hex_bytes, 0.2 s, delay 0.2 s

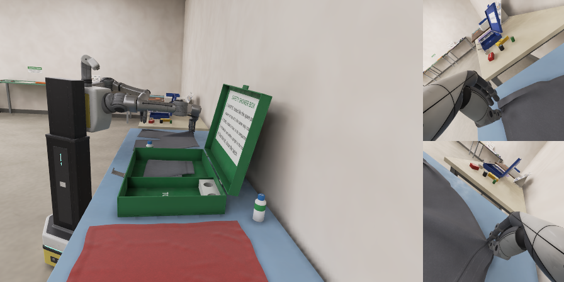R -137 504 2129, 0 100 0, -20 0 98, 0, tips 20 55 130, 26 64 136, 6 60 135, -11 55 131. L -554 461 2171, 0 100 1, 22 1 -98, 17, tips 16 -34 134, 26 -67 136, 7 -66 135, -11 -67 131. Base. Camera 557, 2 26 96, 100 -8 0

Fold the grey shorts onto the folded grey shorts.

7FE7FF7FA800800800FFF8008008008008008008008008008008008008097B3853800800800C0780780A7FF8037F47F58017F28007FF7F5800800800800
